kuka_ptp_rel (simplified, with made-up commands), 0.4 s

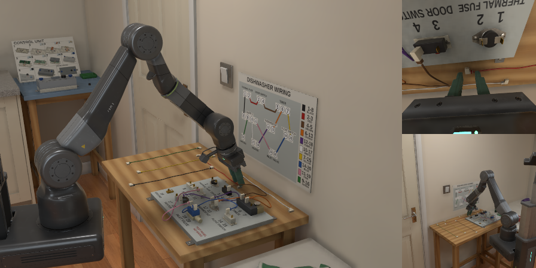R joints -16 47 87 -1 26 2, 639 97 28, 33 9 -94, -25 97 0, 26. Torso joints 462. Base. Camera 215 -1306 723, 19 92 -34, 98 -21 -1

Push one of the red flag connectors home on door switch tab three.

PTP_REL {A1 0.06, A2 1.33, A3 -0.53, A4 0.04, A5 -0.81, A6 -0.09}
